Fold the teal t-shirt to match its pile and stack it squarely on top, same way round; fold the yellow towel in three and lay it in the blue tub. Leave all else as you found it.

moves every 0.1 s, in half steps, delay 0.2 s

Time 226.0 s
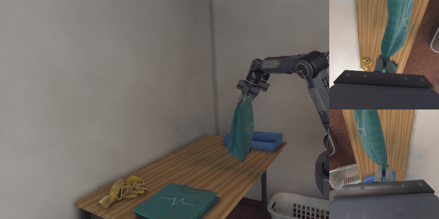C509 R630558640461588527427453550008e722504588 L599558593461588527573548450007e646509502

hold
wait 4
R512498504500496498500 L514498500498496498500
R523498507500494498500 L530498504498494498500
R536498515498492498500 L551498510498492498500
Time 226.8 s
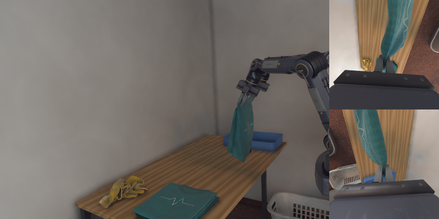C509 R631558640461588526426453549008e723504588 L599558593461588526573547451007e646509503

R544498519498490498500 L565498512498490498500
R549498521498488498500 L571498512499488496500
R549498521499488496500 L569498514499488496500
R547498521499488496500 L567498514498488498500
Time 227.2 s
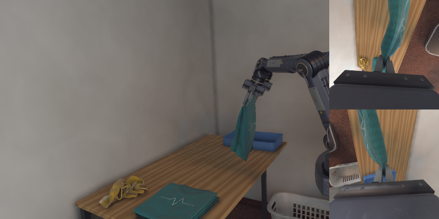C509 R640558645461589522422455543008e730504592 L613558596461589522578545457007e649508505

R546498519499488496500 L567498512498488498500
R548498519499488496500 L569498512499488496500
R547498521499488496500 L569498512501488496500
R547498521499488496500 L569498512501488496500
